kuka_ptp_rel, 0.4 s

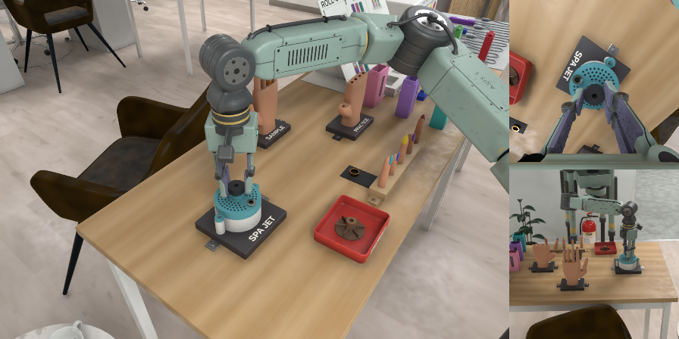R joints 44 110 -86 96 110 -92 122, 736 55 106, 0 -1 -100, 94 35 0, 31. Torso joints 600. Base. Camera 462 513 579, 35 -69 -64, -90 -44 -3

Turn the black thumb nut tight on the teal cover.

PTP_REL {A1 -0.07, A2 0.62, A3 -0.47, A4 -0.14, A5 0.17, A6 0.13, A7 7.64}
GRIP(0.0)
